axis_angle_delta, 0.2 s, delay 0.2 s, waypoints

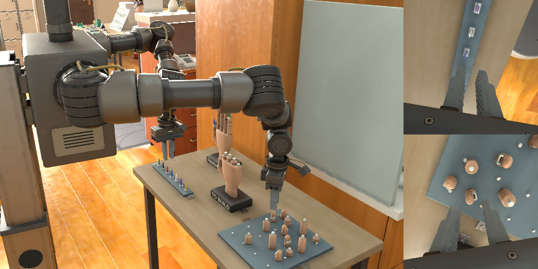R 591 -216 80, 0 0 -100, -66 -75 0, 30. L 382 181 105, 0 0 -100, -99 -15 0, 15. Base. Camera -26 -1089 749, 36 85 -39, 92 -40 -1

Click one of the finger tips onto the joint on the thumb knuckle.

right position: 0.1 -0.1 -1.0; rotation: 0.15 -0.01 0.99 1.0
left position: 0.0 0.0 0.1
base: 0.1 0.0 0.1
